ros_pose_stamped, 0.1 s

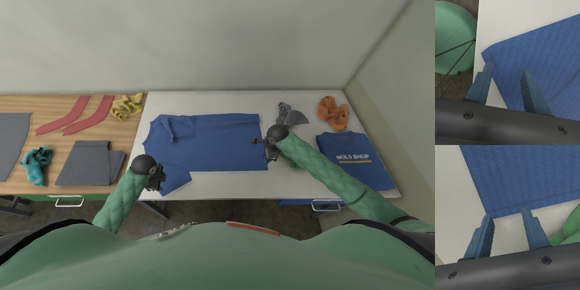R 537 -246 882, 0 0 -100, 100 -1 0, 38. L 401 265 881, 2 -2 -100, 100 0 2, 38. Base. Head 0 58. Camera 124 -1 1676, 53 0 -85, 0 -100 0
right_pose: {position: {x: 0.5370, y: -0.2457, z: 0.8817}, orientation: {x: 0.709, y: 0.705, z: 0.002, w: 0.000}}
right_gripper: {position: 0.0383}
left_pose: {position: {x: 0.4014, y: 0.2649, z: 0.8805}, orientation: {x: 0.708, y: 0.706, z: 0.001, w: 0.015}}
left_gripper: {position: 0.0380}
base: {forward: 0.0000, left: 0.0000, turn_left: 0.000}
head: {pan: 0.001, tilt: 1.013}

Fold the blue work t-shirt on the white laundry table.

right_pose: {position: {x: 0.5301, y: -0.2458, z: 0.8775}, orientation: {x: 0.709, y: 0.705, z: 0.001, w: 0.000}}
left_pose: {position: {x: 0.3939, y: 0.2635, z: 0.8760}, orientation: {x: 0.708, y: 0.706, z: 0.002, w: 0.004}}
base: {forward: -0.0001, left: 0.0001, turn_left: 0.000}
head: {pan: 0.002, tilt: 1.013}
